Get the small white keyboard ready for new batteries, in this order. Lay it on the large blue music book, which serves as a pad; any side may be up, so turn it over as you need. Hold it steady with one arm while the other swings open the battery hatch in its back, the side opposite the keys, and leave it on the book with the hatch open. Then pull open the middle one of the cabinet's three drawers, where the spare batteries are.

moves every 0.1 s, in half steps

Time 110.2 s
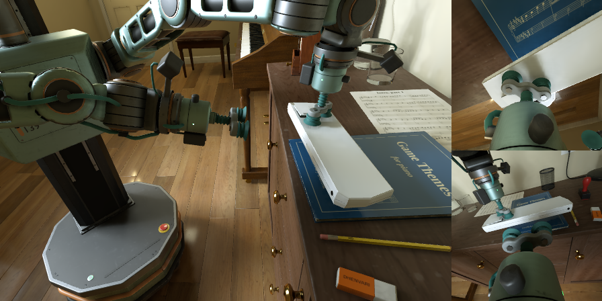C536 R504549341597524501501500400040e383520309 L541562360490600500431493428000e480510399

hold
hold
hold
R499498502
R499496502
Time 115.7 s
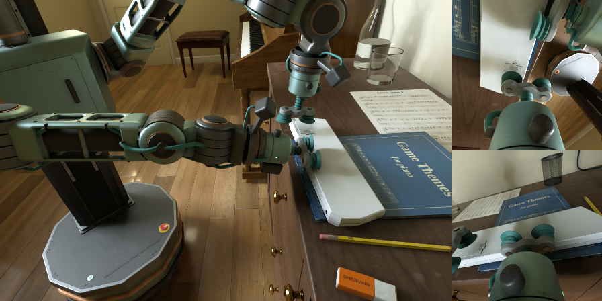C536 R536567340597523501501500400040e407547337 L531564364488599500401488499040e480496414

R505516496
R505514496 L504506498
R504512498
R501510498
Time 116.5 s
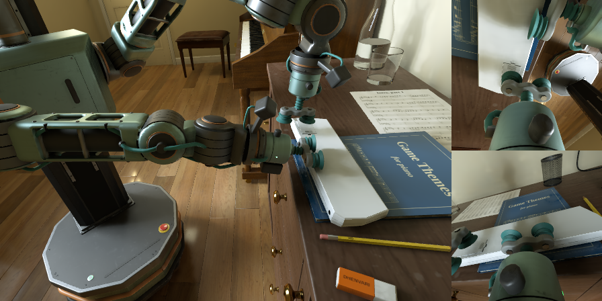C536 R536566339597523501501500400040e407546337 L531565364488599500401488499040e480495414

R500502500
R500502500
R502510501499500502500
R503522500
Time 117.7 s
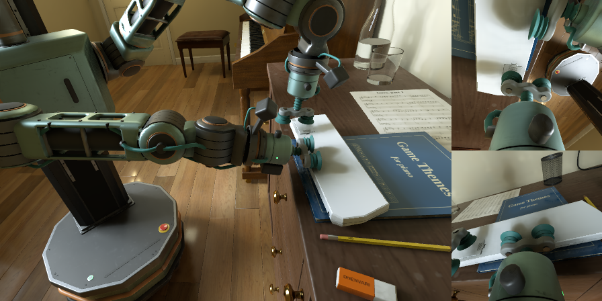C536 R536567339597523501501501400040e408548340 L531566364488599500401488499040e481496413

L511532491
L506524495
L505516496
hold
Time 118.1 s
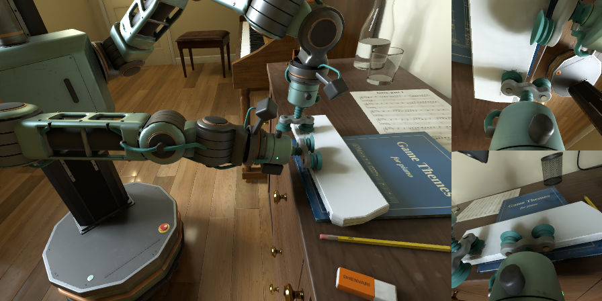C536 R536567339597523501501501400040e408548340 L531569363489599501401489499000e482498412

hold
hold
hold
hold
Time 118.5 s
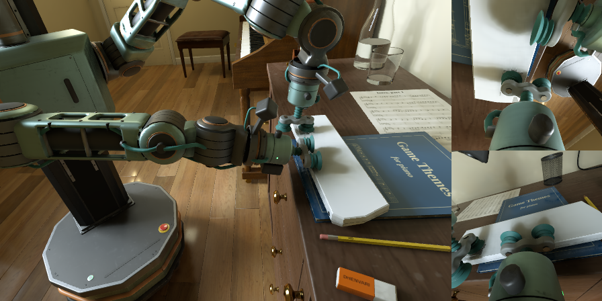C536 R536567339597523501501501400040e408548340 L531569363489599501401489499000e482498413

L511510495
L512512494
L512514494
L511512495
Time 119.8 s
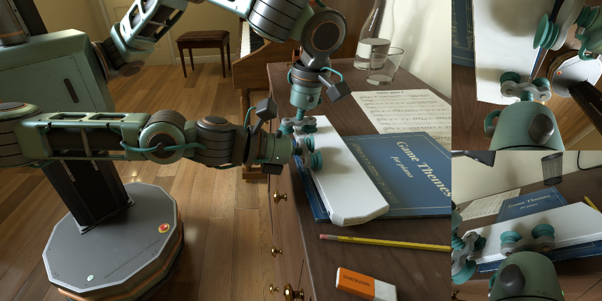C536 R536567339597523501501501400040e408548340 L532570363489599501401489499040e482499411

L507500497
L510488500
L510488500
hold
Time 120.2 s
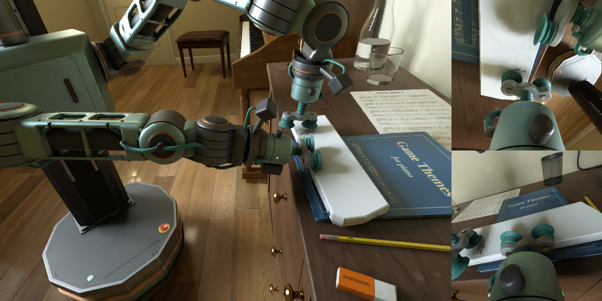C536 R536567339597523501501501400040e408548340 L532567363489599501401489499040e481498411

hold
L505508496500500500500
L504512498499498494500
L500518500500498490460
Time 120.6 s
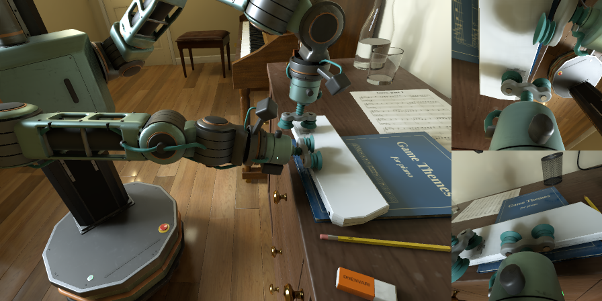C536 R536567339597523501501501400040e408548340 L532568363492600500400492498040e481497412

L500518500500500490500
L501518498
L505518496500500497500
L507518497
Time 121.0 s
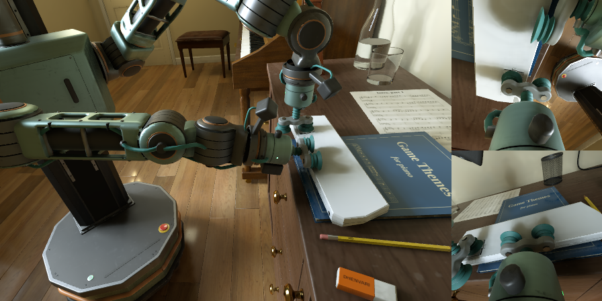C536 R536567339597523501501501400040e408548340 L531570364497600500400497498000e482496416

L507514497
hold
hold
hold
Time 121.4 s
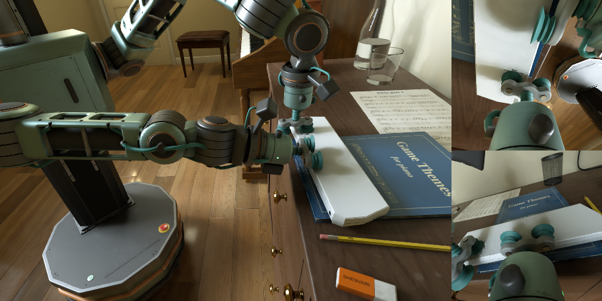C536 R536567339597523501501500400040e408548340 L531571364499600500400499498000e482496416

hold
hold
L504508498
hold
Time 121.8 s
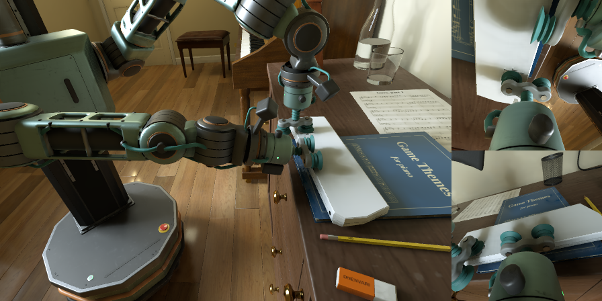C536 R536567339597523501501500400040e408548340 L531571364499600500400499498000e482495417

hold
L507504497493502503500
L508502496487500498500
L511498495483500496500
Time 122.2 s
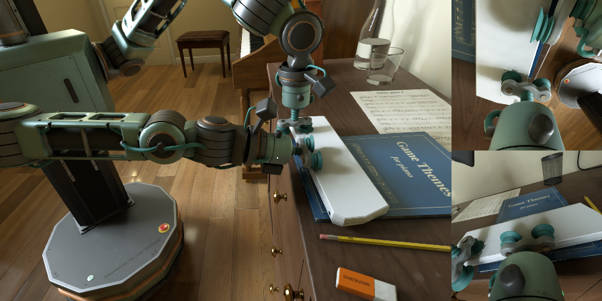C536 R536567339597523501501501400040e408548340 L531571363503600494400503498000e483495420

L512494497483500496500
L512492497485500494500
L511488498485500494500
L511486498486500495500
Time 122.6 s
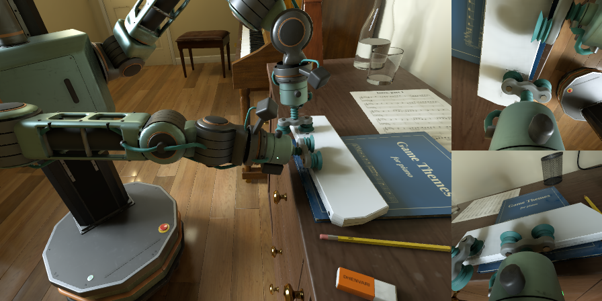C536 R536567339597524501501501400040e408547340 L531570363509598484400509497000e486493429

L511486498490498497500
L510488497492498497500
L508488499
L508488499497500500500
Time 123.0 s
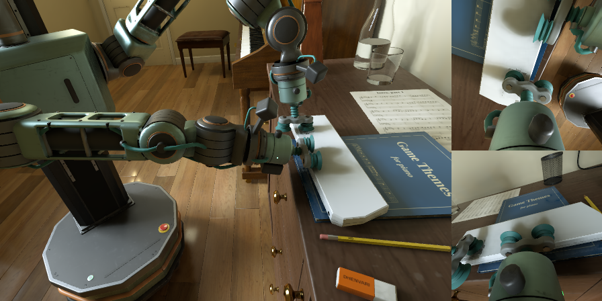C536 R536567340597524501501501400040e408547339 L532569363513597481401512495000e486492433

hold
hold
L507492497
hold
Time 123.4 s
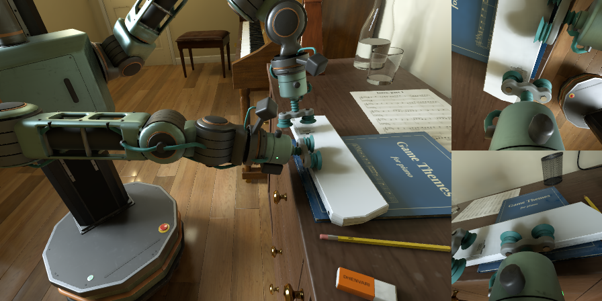C536 R536567340597523501501501400040e408548340 L532567364513597480401513495000e486491434

hold
L506512495
L507512493
hold
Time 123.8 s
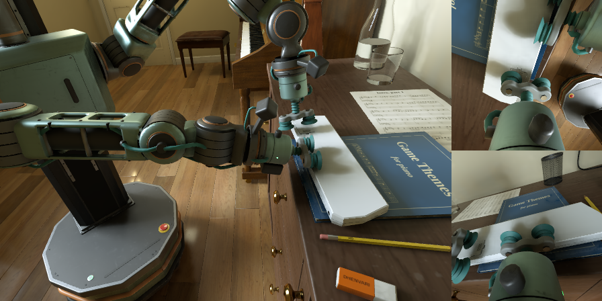C536 R536567340597523501501501400040e408548340 L532567363513597480401512495000e486492433

L508510496
hold
hold
L505508496502500501540
hold
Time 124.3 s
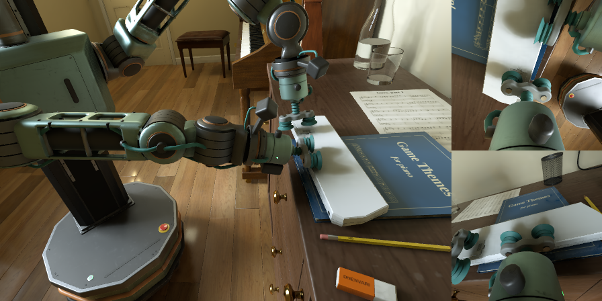C536 R536567340597523501501501400040e408548340 L532568363513597480401512495000e486492433

hold
hold
hold
L508508496
hold
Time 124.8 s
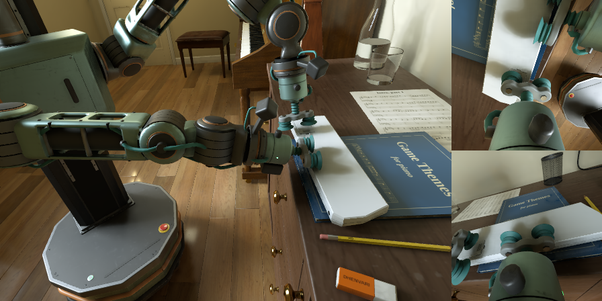C536 R536567340597523501501501400040e408548340 L532567363513597480401512495040e486492433

L507508497507500507500
L504510498515502513500
L504510498523502516500
L503510500524502517500
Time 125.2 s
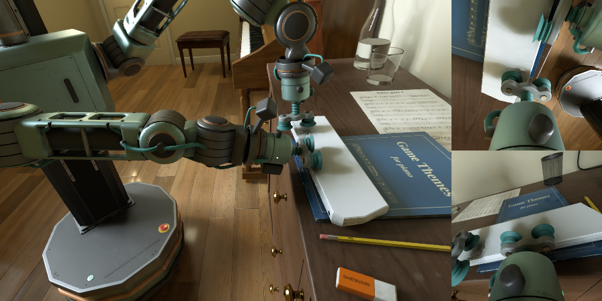C536 R536567340597523501501500400040e408548340 L532568364507599487400506497040e484493425

L503508500520502517500
L504508498513502512500
L505508496
L506508495503500502500
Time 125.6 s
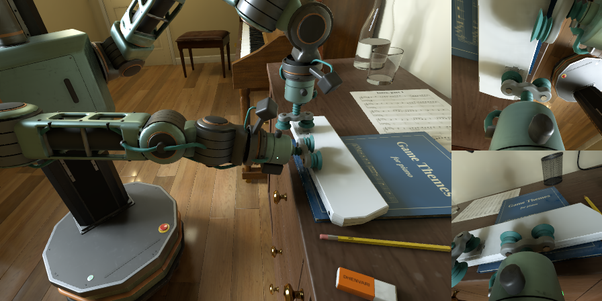C536 R536567340597523501501501400040e408548340 L531568364497600499400497498040e481495416

hold
hold
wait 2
L508506499
L508504499
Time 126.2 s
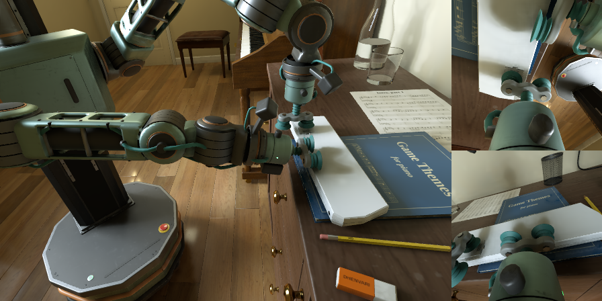C536 R536567340597523501501501400040e408548340 L531568364497600500400497498040e481495415

hold
hold
hold
L507516497501500496500
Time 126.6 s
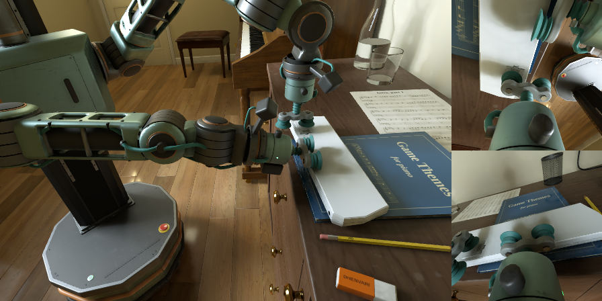C536 R536567340597523501501500400040e408548340 L531567364497600500400497498040e481495416

L504522498500502490460
L504524498499502492500
L505520496499500494500
L508520496
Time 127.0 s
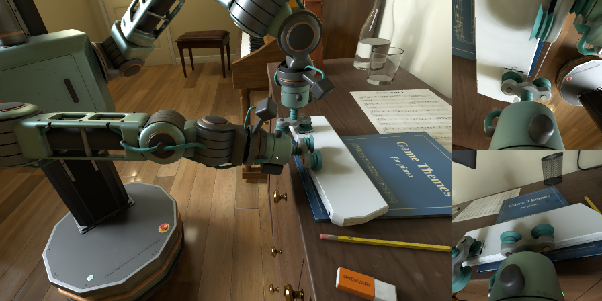C536 R536567340597523501501500400040e408548340 L530570364503600499400503499000e482494418

L508518496
L510516497
hold
hold
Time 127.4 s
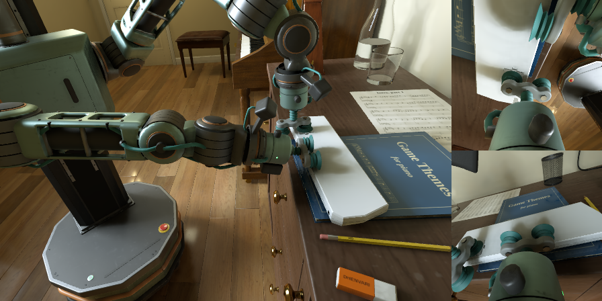C536 R536567340597523501501500400040e408548340 L530571364506600499400506499000e482494419

L508508496493500503500
L509502494487500498500
L511500495483500496500
L511496495483500496500
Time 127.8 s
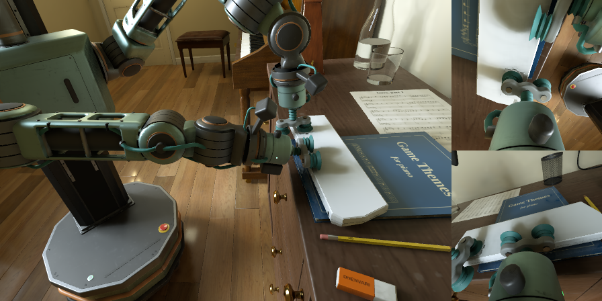C536 R536567339597523501501501400040e408548339 L531571364511599490401511498000e484493425

L510494497485500494500
L510490497485500494500
L508488499486500495500
L508488499488500496500
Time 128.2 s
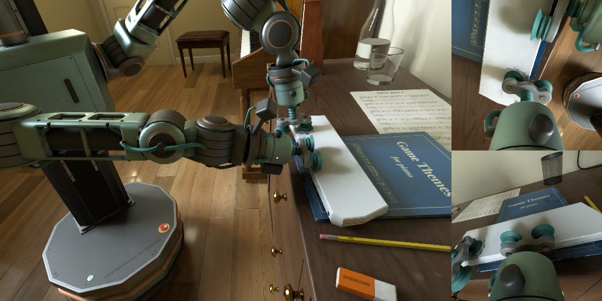C536 R536567339597524501501501400040e408547339 L531570364517597482401517497000e486492433

L507488497492500497500
L507488497497500498500
hold
hold
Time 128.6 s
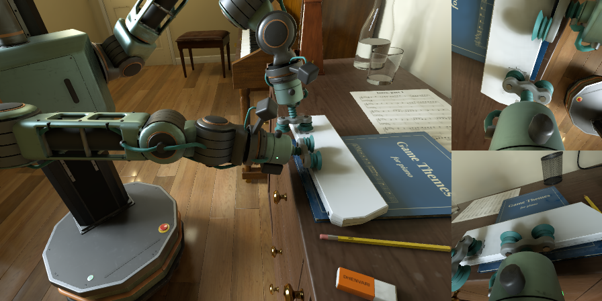C536 R536567340597524501501501400040e408547339 L531569364521596480402520496000e486491435

L505488496499500502500
L507488497498500499500
L506486499497500498500
L504488498498500499500
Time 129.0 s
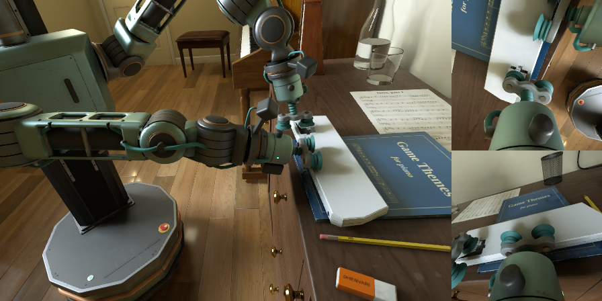C536 R536567340597524501501501400040e408547340 L532567364524594478403523494000e485490436

L504500498503500502500
hold
hold
hold
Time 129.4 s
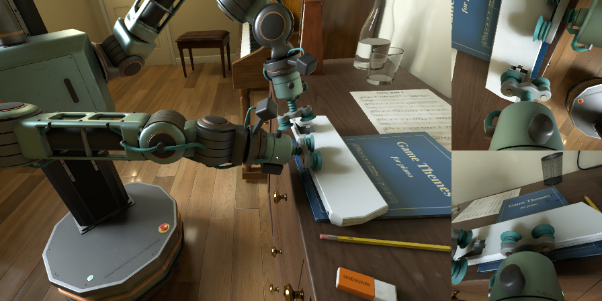C536 R536567340597523501501501400040e408548340 L532566364523595479403523495000e485490436

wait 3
L505510496
hold
hold
L508508496
hold
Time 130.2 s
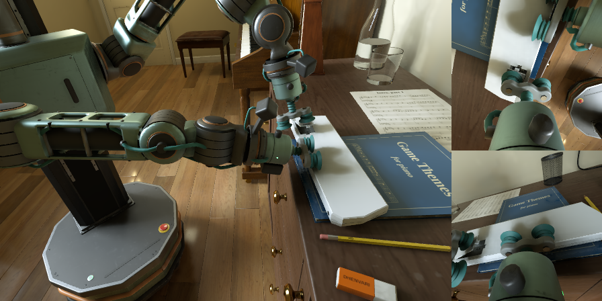C536 R536567340597523501501501400040e408548340 L531567364523595479403523495000e485490435

L507508497498502506500
L504510501495504514500
L503512502493504520500
L502514504491506523500
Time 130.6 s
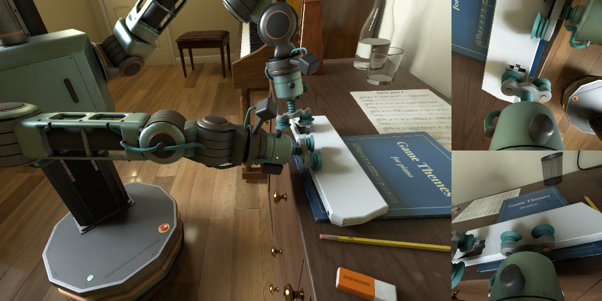C536 R536567340597523501501501400040e408548340 L531567364517596477401517496000e487491438

L503514502492506521500
L506514499497504515500
L505514496
L505514496504500505500
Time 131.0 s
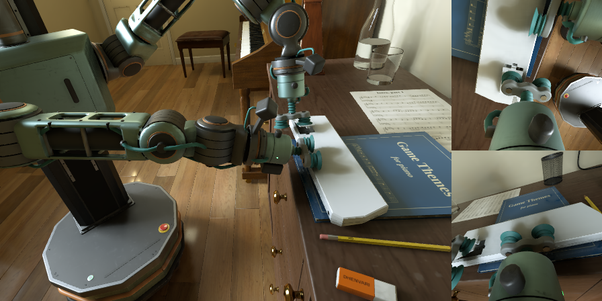C536 R536567340597523501501501400040e408548340 L530568365506596472400506499000e489494441

hold
L508512496504502505500
hold
hold
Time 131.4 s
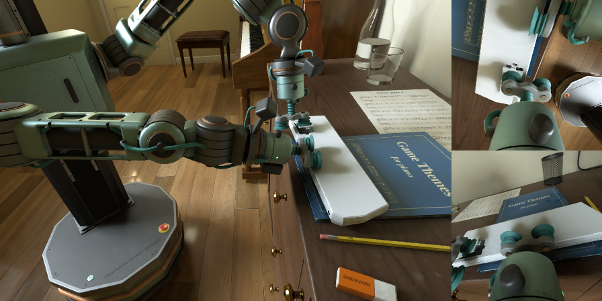C536 R536567340597523501501500400040e408548340 L530569365506596474400506498000e489494439

L507508497491502506500
L507504500478502507500
L506502502469504505500
L508502503467504506500
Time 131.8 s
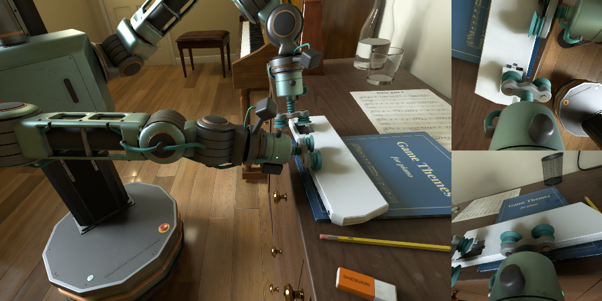C536 R536567340597523501501500400040e408548340 L530568365507593463400506498000e492496450

L508502503464504506500
L507502505463504508500
L507502505462506505500
L507504505462506505500
